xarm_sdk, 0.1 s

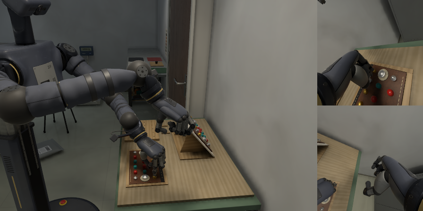R 699 -220 255, 0 0 -100, 100 0 0, 28, tips 16 17 107, 16 77 108, 6 43 74, -10 40 66, -21 39 59. L 620 -143 40, 19 -10 -98, -87 45 -21, 0, tips 21 -44 80, 17 -48 125, 6 -44 75, -10 -40 66, -22 -39 60. Base. Camera 782 -857 625, -19 90 -39, 98 21 1
right.set_servo_cartesian([699.3, -219.8, 255.0, -179.9, 0.2, 90.2])
right.set_gripper_position(249)
right.move_thumb(15.9, 16.9, 106.8)
right.move_index(16.0, 76.7, 107.8)
right.move_middle(6.4, 43.3, 74.1)
right.move_ring(-9.9, 39.9, 65.9)
right.move_little(-21.1, 38.7, 59.2)
left.set_servo_cartesian([619.7, -142.5, 40.2, -167.6, 0.0, -117.3])
left.set_gripper_position(0)
left.move_thumb(21.0, -44.2, 80.3)
left.move_index(17.1, -48.2, 124.6)
left.move_middle(5.8, -43.7, 74.7)
left.move_ring(-9.9, -40.0, 65.8)
left.move_little(-22.2, -38.5, 59.8)
base.move(0.0, 0.0, 0.0)

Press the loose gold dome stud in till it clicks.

right.set_servo_cartesian([700.9, -220.4, 253.6, -179.8, 0.1, 90.2])
right.set_gripper_position(251)
right.move_thumb(15.9, 16.6, 106.0)
right.move_index(16.0, 77.0, 107.8)
right.move_middle(6.4, 43.3, 74.2)
right.move_ring(-9.9, 39.9, 66.1)
right.move_little(-20.7, 39.0, 58.3)
left.set_servo_cartesian([619.5, -141.3, 29.6, -168.3, 0.1, -117.2])
left.move_thumb(20.5, -44.3, 80.6)
left.move_index(17.0, -47.6, 124.8)
left.move_middle(5.8, -43.7, 74.6)
left.move_ring(-9.9, -40.0, 65.7)
left.move_little(-21.7, -38.7, 60.0)
